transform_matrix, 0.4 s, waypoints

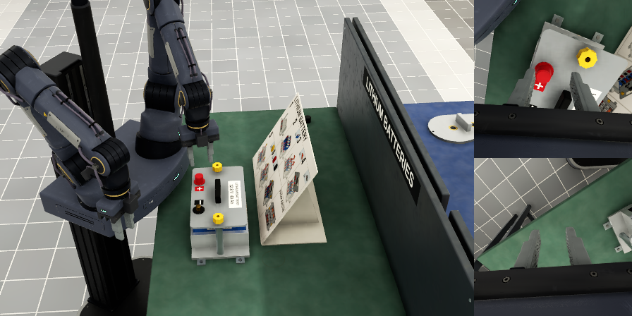R 304 -341 1095, 0 0 -100, -4 100 0, 33. L 292 40 1049, 0 0 -100, 70 72 0, 46. Base. Camera 1061 -1100 2071, -40 70 -60, 88 47 -3
right matrix: -0.999 -0.039 -0.001 0.304 -0.039 0.999 0.000 -0.341 0.002 0.000 -1.000 1.095; gripper: 0.033
left matrix: -0.719 0.695 0.000 0.292 0.695 0.719 0.004 0.040 0.003 0.003 -1.000 1.049; gripper: 0.046
base: 0.000 0.000 0.000

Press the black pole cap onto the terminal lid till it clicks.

right matrix: -0.999 -0.039 -0.001 0.304 -0.039 0.999 -0.002 -0.340 0.001 -0.002 -1.000 1.095
left matrix: -0.722 0.692 -0.001 0.278 0.692 0.722 0.005 0.180 0.004 0.003 -1.000 1.030
